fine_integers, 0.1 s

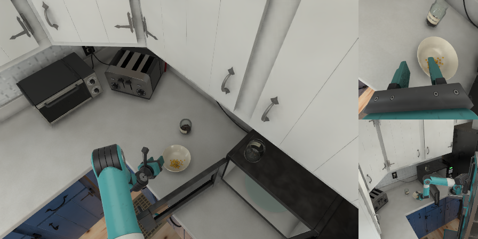R 724 -107 100, 75 -30 -58, -5 -91 41, 44. Camera 255 -249 1205, 54 3 -84, 3 -100 -2
72429,-10746,10029,24817,1717,11463,4394

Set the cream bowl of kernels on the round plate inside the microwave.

74467,-11905,7892,24817,1721,11461,4394
